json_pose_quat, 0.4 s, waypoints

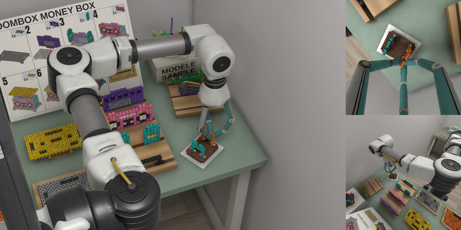R 383 -541 843, -5 -1 -100, 48 -88 -2, 1, tips 0 -9 199, 4 4 199, -5 4 199. Base. Camera -527 -46 2101, 61 -25 -75, -37 -93 1
{"arm": {"position": [0.383, -0.541, 0.843], "rotation": [0.003, -0.968, -0.250, 0.027], "gripper": 0.001, "thumb": [0.000, -0.009, 0.199], "index": [0.004, 0.004, 0.199], "middle": [-0.005, 0.004, 0.199]}, "base": [0.000, 0.000, 0.000]}

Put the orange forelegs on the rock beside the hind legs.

{"arm": {"position": [0.383, -0.541, 0.837], "thumb": [0.000, 0.002, 0.195], "index": [-0.007, -0.004, 0.194], "middle": [0.008, -0.005, 0.193]}}
